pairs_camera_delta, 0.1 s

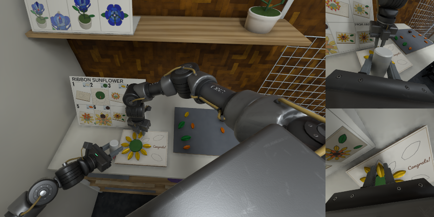R -121 135 821, 0 62 78, 94 27 -22, 22. L -213 176 679, 56 -29 77, 79 48 -39, 36. Base. Head -29 51. Camera 774, 0 -63 -78

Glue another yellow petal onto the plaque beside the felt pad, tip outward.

R: position x=+0 y=+2 z=+3 grip=-9 | L: position x=+0 y=+0 z=+0 grip=-9 | base forward=+0 left=+0 turn_left=+0.0 | head pan=+0.2 tilt=+0.0
